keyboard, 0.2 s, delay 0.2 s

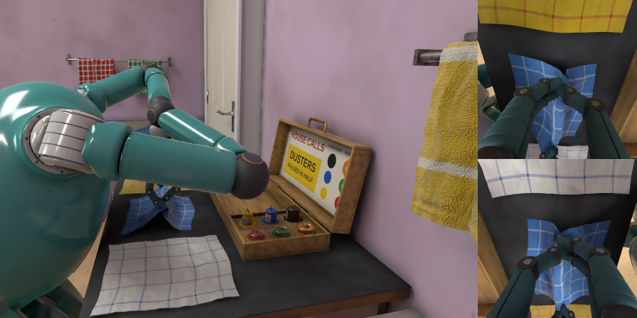R -191 339 828, 0 100 0, -97 0 -26, 0, tips 0 10 140, 12 6 143, -12 8 144. L -237 340 1002, -1 100 0, 97 1 24, 0, tips 0 5 145, 12 0 146, -12 -5 147. Base. Camera 413, 0 25 97, 100 -2 0

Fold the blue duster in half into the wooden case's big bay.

R> d7 r11 w2 L> d7 r11 w2
